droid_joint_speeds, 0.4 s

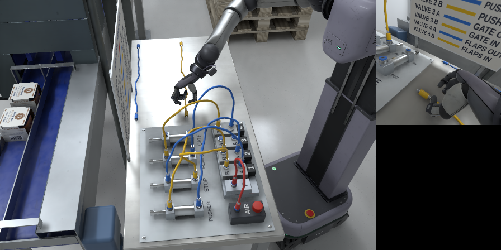R joints 51 60 108 97 39 36 -95, 567 -177 32, 17 47 -87, 94 -34 0, 14, tips 14 21 91, 14 58 92, 5 37 62, -8 34 55. Torso joints 846. Base. Camera 939 657 893, -29 -62 -73, -91 42 -1

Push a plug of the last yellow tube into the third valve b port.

[-0.05, -0.13, 0.00, -0.08, -0.17, 0.02, 0.13, 0.90, 0.001, 0.011, -0.004, 0.002, -0.008, -0.003, 0.000, 0.000, 0.000, 0.000, 0.000, 0.000, 0.000, 0.000, 0.000, 0.000]
